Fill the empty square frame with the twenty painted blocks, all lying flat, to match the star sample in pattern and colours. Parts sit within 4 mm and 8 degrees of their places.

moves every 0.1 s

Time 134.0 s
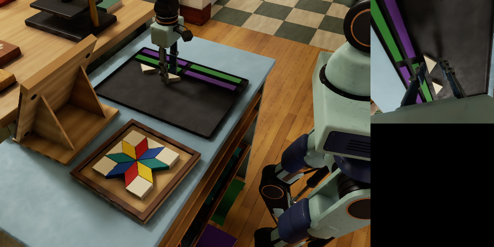C544 R487662475500600500452500412042e538524449

R501501501
hold
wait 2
R500500500500500500485
hold
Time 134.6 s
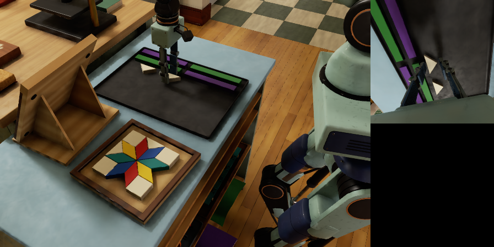C544 R487662475500600500452500412042e538524449

hold
hold
hold
hold
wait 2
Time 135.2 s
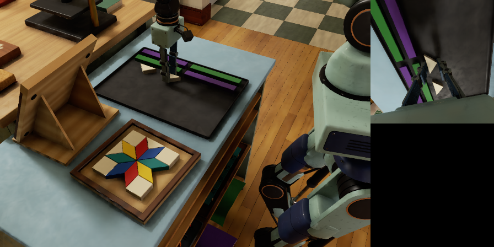C544 R487662475500600500452500412031e538524449

R500493500
R500486499500501500500
R500478492500506501500
R500474483501512501500
